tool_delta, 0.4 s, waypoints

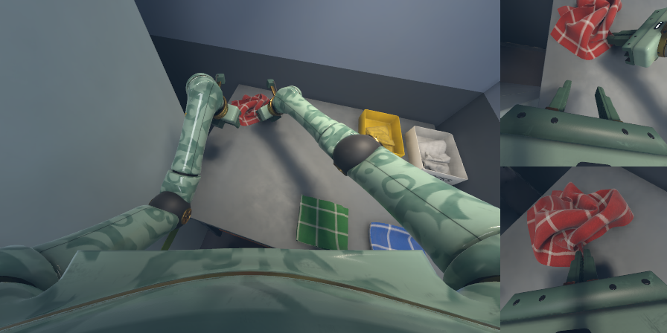R 49 528 564, -36 79 49, 81 -1 59, 3. L -71 444 440, 19 88 43, 92 -1 -39, 46. Base. Head 0 60. Camera 1345, 0 87 50, 100 0 0

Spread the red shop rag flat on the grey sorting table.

R471513465489495515497 L516500512500500500499 B500500500
